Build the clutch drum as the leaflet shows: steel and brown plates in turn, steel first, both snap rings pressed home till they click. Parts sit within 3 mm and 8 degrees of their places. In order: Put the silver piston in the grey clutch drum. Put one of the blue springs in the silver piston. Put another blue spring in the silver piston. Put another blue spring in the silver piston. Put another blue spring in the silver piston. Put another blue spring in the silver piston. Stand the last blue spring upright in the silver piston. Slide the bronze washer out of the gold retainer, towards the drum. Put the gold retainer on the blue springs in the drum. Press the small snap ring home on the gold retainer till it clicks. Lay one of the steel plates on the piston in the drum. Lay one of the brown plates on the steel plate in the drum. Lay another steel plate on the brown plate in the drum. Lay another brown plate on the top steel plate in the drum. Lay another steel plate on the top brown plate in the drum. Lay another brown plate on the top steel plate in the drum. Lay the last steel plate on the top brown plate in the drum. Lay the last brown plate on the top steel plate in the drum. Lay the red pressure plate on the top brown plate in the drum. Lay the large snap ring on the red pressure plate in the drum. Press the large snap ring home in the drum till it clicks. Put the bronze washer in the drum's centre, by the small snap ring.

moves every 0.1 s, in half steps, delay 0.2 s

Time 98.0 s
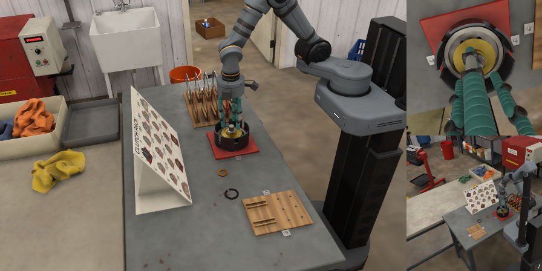C537 R518688520499600500433500575054e555572532

R492502382502512498500
R492524378502512500500
R492536382500514500500
R493542387498514502503
R493546387498514502500
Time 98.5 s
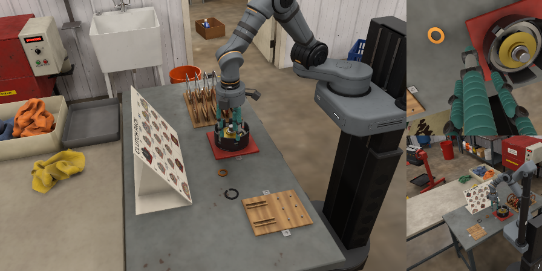C537 R516685492500600501441499581057e554572517

R493548387498512502500
R493550389500512502500
R491550395500510502500e482558421
R492544411498506502500
R494534434
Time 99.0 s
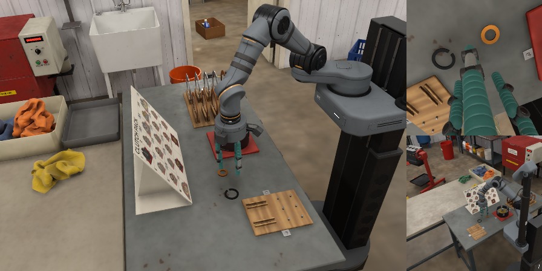C537 R514698462500600501452499588060e547583493

R497518463498502502500
R499506486
hold
hold
hold
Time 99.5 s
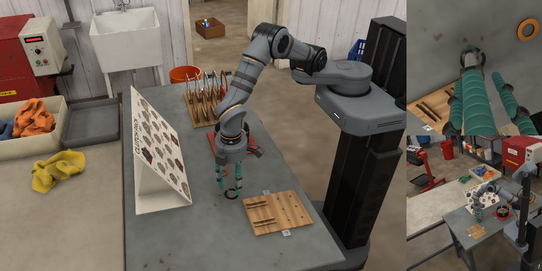C537 R513704449500600501454499589060e544593481

hold
R498518500
R498534500
R496538499
R498532500
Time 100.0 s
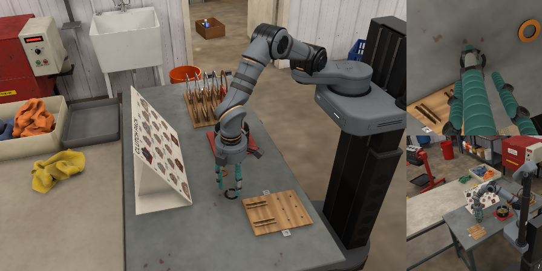C537 R513707449500600500454500589060e544593481

R500522500
R500514500
R500508500
R500504500
hold
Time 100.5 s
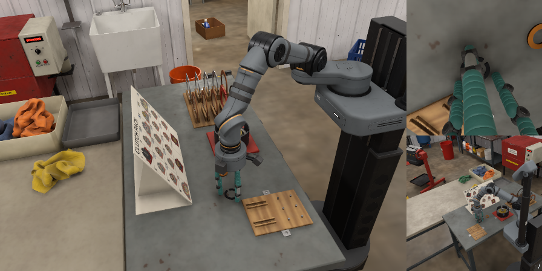C537 R513714449500600500454500589060e542598479

hold
R500502500500500500479
hold
hold
R500502502
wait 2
